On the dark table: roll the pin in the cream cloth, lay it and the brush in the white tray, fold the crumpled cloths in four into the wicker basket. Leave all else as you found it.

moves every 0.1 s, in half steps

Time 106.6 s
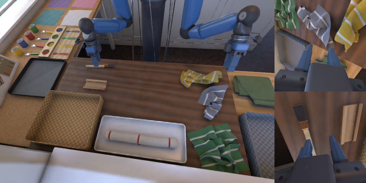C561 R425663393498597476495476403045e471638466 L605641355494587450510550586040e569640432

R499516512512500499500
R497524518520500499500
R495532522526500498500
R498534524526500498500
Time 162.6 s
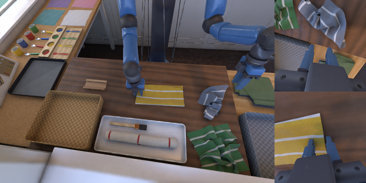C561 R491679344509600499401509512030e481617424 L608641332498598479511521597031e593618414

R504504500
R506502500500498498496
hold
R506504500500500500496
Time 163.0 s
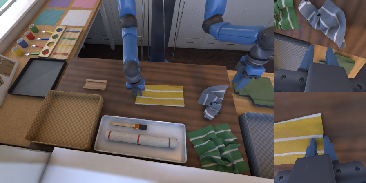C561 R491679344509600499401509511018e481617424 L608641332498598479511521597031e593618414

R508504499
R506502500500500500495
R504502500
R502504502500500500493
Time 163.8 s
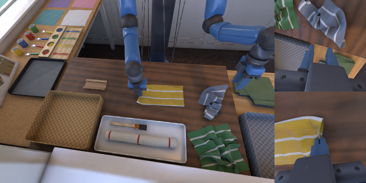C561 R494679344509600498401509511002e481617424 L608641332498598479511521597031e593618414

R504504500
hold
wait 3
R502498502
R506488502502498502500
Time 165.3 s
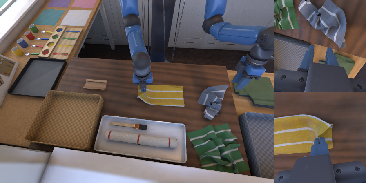C561 R499664343502600497400502502002e485616423 L608641332498598479511521597031e593618414

R512472497498492504500
R508480497498494504500
R504490500
R500496500
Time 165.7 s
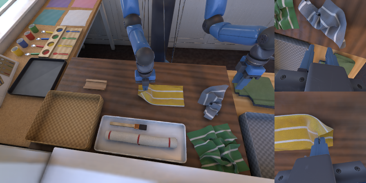C561 R501660342499600495400499498002e486616422 L608641332498598479511521597031e593618414

hold
hold
hold
R498506500500502498500
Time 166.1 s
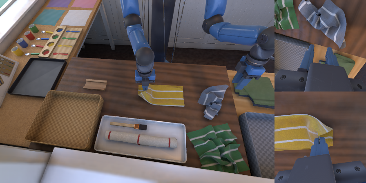C561 R501660342500600495400500498002e486616422 L608641332498598479511521597031e593618414

R496514500502504496500
R492524503502506496500
R490530503504506494500
R488532503503508492500
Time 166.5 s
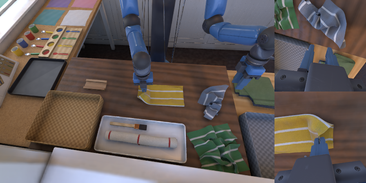C561 R499665343504600497400504502002e485616423 L608641332498598479511521597031e593618414

R488530503501508492500
R488532505502508494500
R488532505504508494500
R486530503501506492500
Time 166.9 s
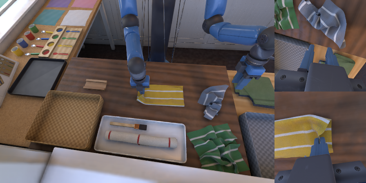C561 R496672343509600499401509509002e483617423 L608641332498598479511521597031e593618414

R486528503499506490500
R488522503499504492500
R490514503500504494500
R494506502
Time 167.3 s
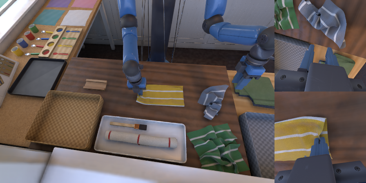C561 R494677344515599498402515512002e481617424 L608641332498598479511521597031e593618414

hold
R502500500 L500500500
hold
hold
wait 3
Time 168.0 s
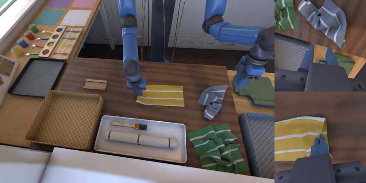C561 R494677344515599498402515512002e481617425 L608642332498598479511521597031e593618414

hold
R500500500500498500512
R498500500500498500520
R494498500
R492498501500500498529
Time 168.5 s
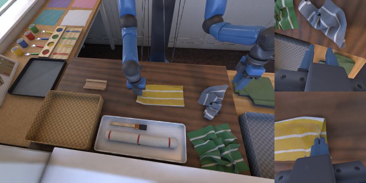C561 R493677344515599498402515511006e480617425 L608642332498598479511521597031e593618414

R490500503
R488500503
R488500503
R490500501
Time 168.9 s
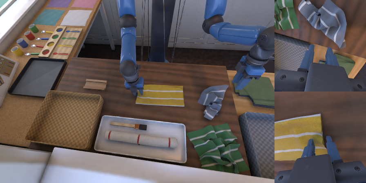C561 R491677344515599498402516511031e480617425 L608642332498598479511521597031e593618414

hold
hold
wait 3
R502498502
hold
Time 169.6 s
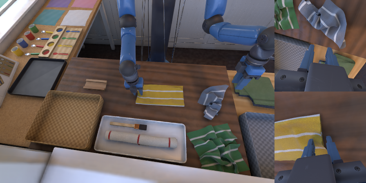C561 R491677344515599498402515511031e479618425 L608642332498598479511521597031e593618414

hold
hold
R500502500
R500510500500502502500
R500512500
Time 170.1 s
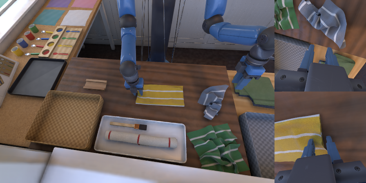C561 R491678344515599498402515512031e480618425 L608642332498598479511521597031e593618414

R500508500
R500506500
hold
hold
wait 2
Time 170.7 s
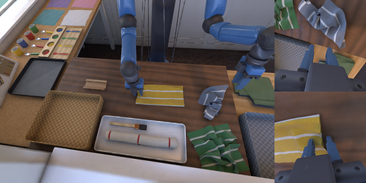C561 R491678344514599498402514512031e480617425 L608641332498598479511521597031e593618414

hold
hold
R500504500
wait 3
R500500500500500502500
R500496502500500504503
R500488500500500506500
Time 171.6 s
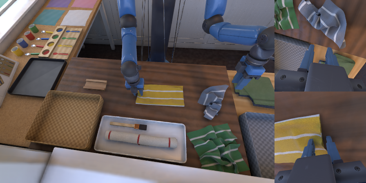C561 R491678344512599499401512512031e480618425 L608642332498598479511521597031e593618414

R500482500500500506500
R506486500501500508500
R512492501501500510500
R516498499501500512500
